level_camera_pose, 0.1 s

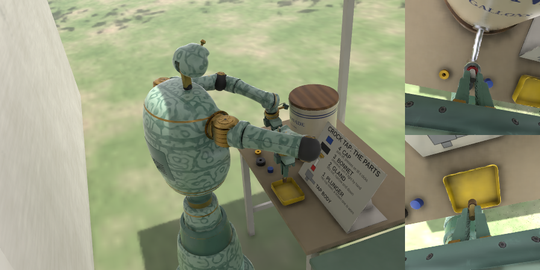R 214 1214 1392, -1 100 0, 29 0 -96, 10. L 213 1188 1657, 9 100 3, 29 0 -96, 11. Base. Camera 1341, -7 56 82, 99 13 0
R554804598499600500529500404010 L553797664509600503529500404011 B500500500

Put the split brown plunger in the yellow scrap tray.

R554803598499600500529500404000 L553798664509600503529500404000
